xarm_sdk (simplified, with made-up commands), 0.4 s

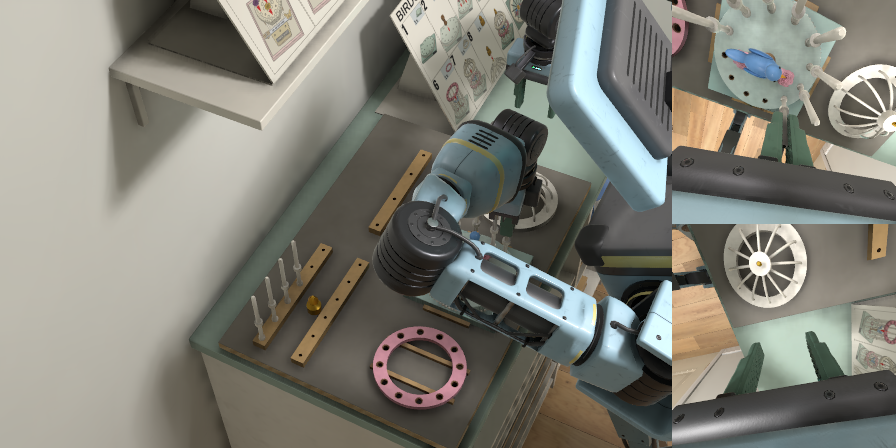R 416 -252 978, 0 0 -100, 100 1 0, 52. L 361 -1 939, -1 0 -100, 17 -99 0, 6. Base. Camera 41 997 2196, 35 -53 -77, -87 -49 -6
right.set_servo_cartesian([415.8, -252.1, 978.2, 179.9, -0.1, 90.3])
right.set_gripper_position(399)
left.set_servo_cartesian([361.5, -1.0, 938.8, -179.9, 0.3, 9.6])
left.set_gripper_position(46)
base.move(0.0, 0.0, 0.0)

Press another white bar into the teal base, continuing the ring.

left.set_servo_cartesian([361.5, -1.1, 927.6, -179.8, 0.3, 9.6])
left.set_gripper_position(0)
